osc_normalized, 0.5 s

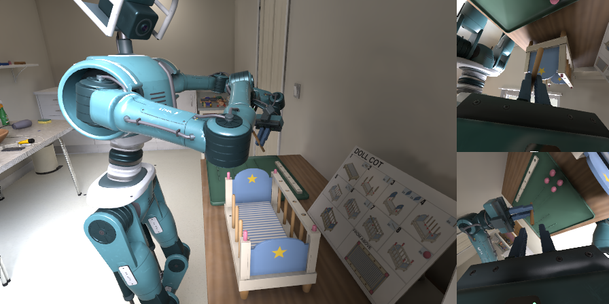R 404 89 1121, 19 63 -75, -36 -66 -65, 25. L 442 165 1032, -36 -67 -65, 86 -52 5, 8. Base. Camera 360 -794 1352, -4 94 -35, 100 4 0

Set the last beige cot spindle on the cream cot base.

[0.040, 0.097, -0.108, -0.001, 0.014, 0.000, 0.54, 0.000, 0.000, 0.000, 0.000, 0.000, 0.000, 0.99, 0.000, 0.000, 0.000]
